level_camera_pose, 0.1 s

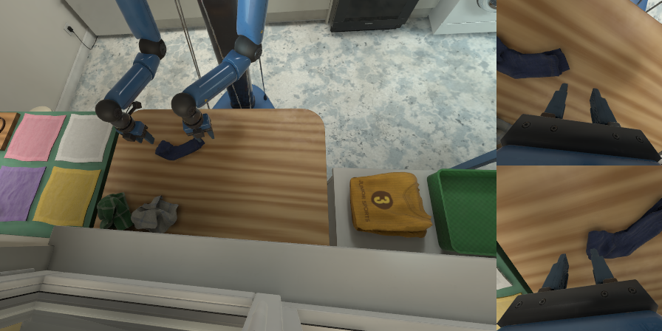R -536 808 406, 0 100 0, 99 0 -15, 43. L -270 796 400, 1 100 0, 98 -1 20, 44. Base. Camera 1028, -11 94 32, 99 12 0
R366702352500600500599500485043 L432699350501600500598499520044 B500500500

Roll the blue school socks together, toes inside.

R362701352500600500600500492043 L424704351500600500596500527044
